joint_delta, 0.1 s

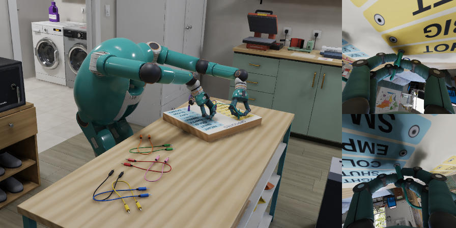R joints 114 38 -89 99 57 -65 7, 588 42 65, 54 17 -82, -4 98 18, 0, tips 0 -10 129, 12 11 131, -12 -2 126. L joints 88 50 -48 61 96 -67 -114, 700 147 65, 25 -55 -80, 75 63 -21, 0, tips 0 10 130, 12 -11 132, -12 3 127. Torso joints 395. Base. Camera 1199 -1539 705, -45 82 -35, 87 49 6

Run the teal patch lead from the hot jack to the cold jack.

R498498498499499501500500t500505498i500492496m500498499 L499498499499500500500500t500495496i500507497m500503499 B500500500
